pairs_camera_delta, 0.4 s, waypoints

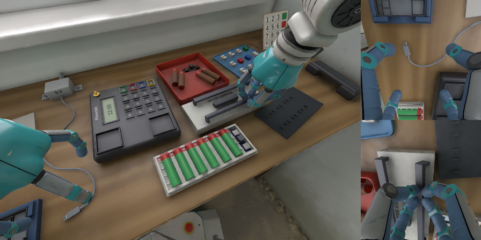R 168 -54 372, -9 45 89, -31 84 -45, 9, tips 0 -12 121, 11 0 120, 0 11 120, -12 0 122. L -182 91 227, -1 60 80, -94 -29 20, 91, tips 0 52 123, 52 0 123, 0 -52 123, -52 0 123. Base. Head -7 53. Camera 311, 0 -60 -80

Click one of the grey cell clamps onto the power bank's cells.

R: position x=+2 y=+4 z=-2 rotation rx=+10.9 ry=-4.6 rz=+3.5 grip=-9 thumb thumb_x=+0 thumb_y=+21 thumb_z=-15 index index_x=-30 index_y=+0 index_z=-24 middle middle_x=+0 middle_y=-31 middle_z=-25 ring ring_x=+34 ring_y=+0 ring_z=-29 | L: position x=+0 y=+0 z=+0 grip=+1 thumb thumb_x=+0 thumb_y=+1 thumb_z=+0 index index_x=+0 index_y=+0 index_z=+0 middle middle_x=+0 middle_y=+0 middle_z=+0 ring ring_x=+0 ring_y=+0 ring_z=+0 | base forward=+0 left=+0 turn_left=+0.0
